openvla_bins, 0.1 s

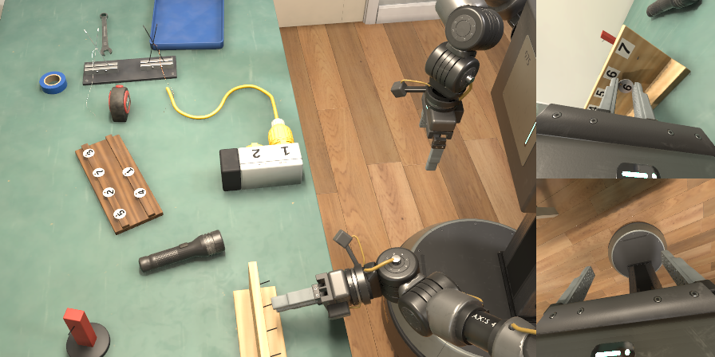R 335 -74 1295, -1 63 78, 5 -78 63, 110. L 21 217 1067, -96 25 9, 18 33 93, 24. Base. Camera 1044, 1 -63 -78

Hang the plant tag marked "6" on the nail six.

128 128 128 128 128 128 255 128 128 128 128 128 128 51 128 128 128
